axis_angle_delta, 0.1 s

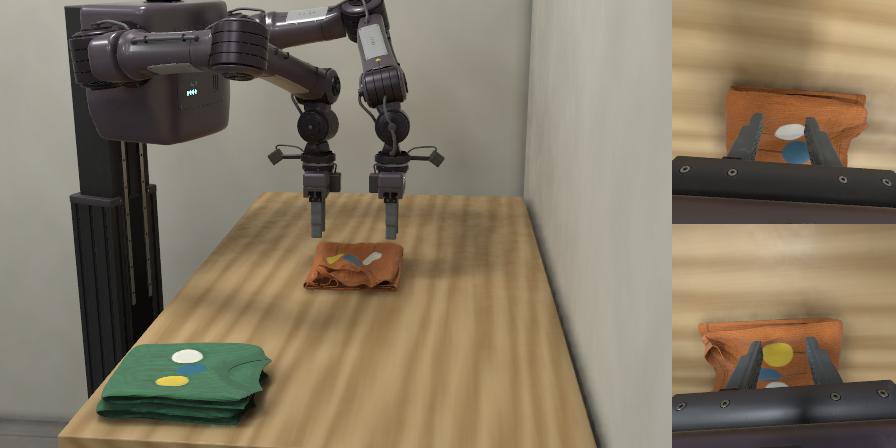R 385 25 883, 1 -6 -100, -36 93 -6, 46. L 525 71 883, 3 -6 -100, 33 -94 7, 45. Base. Camera 1207 -1540 1393, -43 86 -27, 90 44 -1

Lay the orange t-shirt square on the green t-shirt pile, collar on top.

right position: -0.8 2.7 -0.8; rotation: -0.93 -0.36 -0.01 2.2; gripper: 4.3
left position: -0.8 2.7 -0.8; rotation: -0.95 -0.32 -0.01 2.1; gripper: 4.2
base: 0.0 0.0 0.0
